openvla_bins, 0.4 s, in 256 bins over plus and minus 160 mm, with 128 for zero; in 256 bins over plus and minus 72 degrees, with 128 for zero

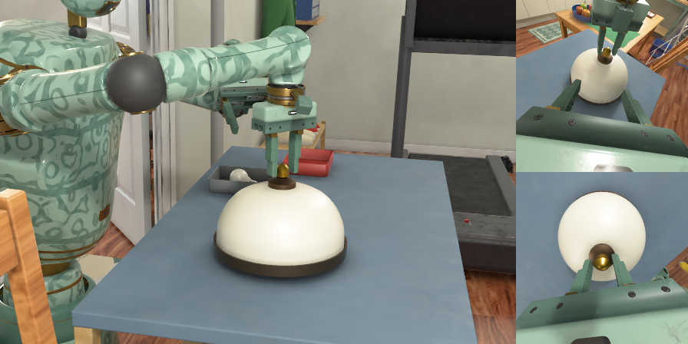R 45 -8 1254, -3 96 29, -84 14 -52, 36. L -7 -94 1396, 27 74 -61, -94 8 -33, 74. Base. Camera 526, 2 -96 -29

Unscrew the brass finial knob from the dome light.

128 128 128 127 173 142 49 128 128 128 128 128 128 172 128 128 128
